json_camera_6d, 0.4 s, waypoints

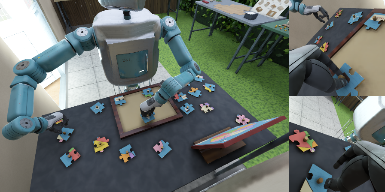R -425 163 682, 2 66 75, 30 -72 62, 16, tips 15 25 125, 15 68 125, 6 43 74. L 16 101 710, 1 66 75, 96 -23 19, 1, tips 15 -34 124, 16 -57 126, 6 -43 68. Base. Camera 677, -1 -66 -75
{"right": {"position": [-0.425, 0.163, 0.682], "rotation": [-0.954, -0.214, 0.208, 0.298, -0.724, 0.623], "gripper": 0.016, "thumb": [0.015, 0.025, 0.125], "index": [0.015, 0.068, 0.125], "middle": [0.006, 0.043, 0.074]}, "left": {"position": [0.016, 0.101, 0.710], "rotation": [-0.296, -0.715, 0.633, 0.955, -0.229, 0.188], "gripper": 0.001, "thumb": [0.015, -0.034, 0.124], "index": [0.016, -0.057, 0.126], "middle": [0.006, -0.043, 0.068]}, "base": [0.000, 0.000, 0.000]}

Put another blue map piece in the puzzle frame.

{"right": {"position": [-0.433, 0.186, 0.694], "rotation": [-0.946, -0.239, 0.220, 0.325, -0.712, 0.623], "gripper": 0.016, "thumb": [0.015, 0.025, 0.125], "index": [0.015, 0.068, 0.125], "middle": [0.006, 0.043, 0.075]}, "left": {"position": [-0.082, 0.131, 0.698], "rotation": [-0.179, -0.733, 0.656, 0.984, -0.138, 0.114], "gripper": 0.000, "thumb": [0.016, -0.040, 0.123], "index": [0.017, -0.051, 0.124], "middle": [0.006, -0.043, 0.068]}, "base": [0.000, 0.000, 0.000]}
